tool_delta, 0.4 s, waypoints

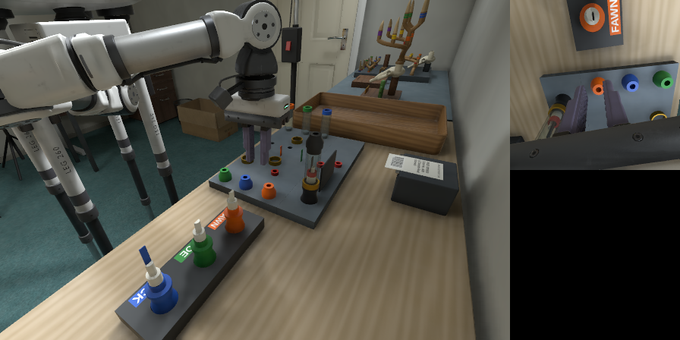R -5 236 423, -2 100 -4, -89 0 46, 21. Camera 387, -2 54 84, 100 4 0

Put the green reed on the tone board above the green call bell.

R415491509502498438500
